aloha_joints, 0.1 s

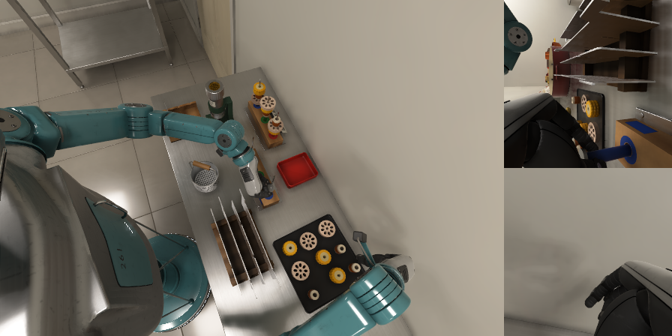R joints 50 26 -8 90 19 -91 41, 625 -340 196, 14 23 -96, 86 -52 0, 37, tips 15 11 124, 15 82 125, 6 44 74. L joints 53 18 -55 85 75 -55 -91, 530 -34 90, 57 -33 -75, 49 87 -1, 3, tips 15 -34 124, 16 -57 126, 6 -45 63. Torso joints 323. Base. Camera 317 -204 822, 26 32 -91, 84 -53 5
[0.927, 0.319, -0.956, 1.490, 1.316, -0.957, -1.584, 0.03, 0.015, -0.034, 0.124, 0.016, -0.057, 0.126, 0.006, -0.045, 0.063, 0.871, 0.447, -0.146, 1.565, 0.328, -1.590, 0.719, 0.38, 0.015, 0.011, 0.124, 0.015, 0.082, 0.125, 0.006, 0.044, 0.074, 0.323, 0.000, 0.000, 0.000]

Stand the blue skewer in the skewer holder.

[0.903, 0.310, -0.961, 1.456, 1.319, -0.933, -1.626, 0.00, 0.016, -0.043, 0.122, 0.018, -0.047, 0.122, 0.006, -0.045, 0.063, 0.871, 0.447, -0.146, 1.565, 0.329, -1.590, 0.719, 0.38, 0.015, 0.011, 0.124, 0.015, 0.082, 0.125, 0.006, 0.044, 0.074, 0.323, 0.000, 0.000, 0.000]
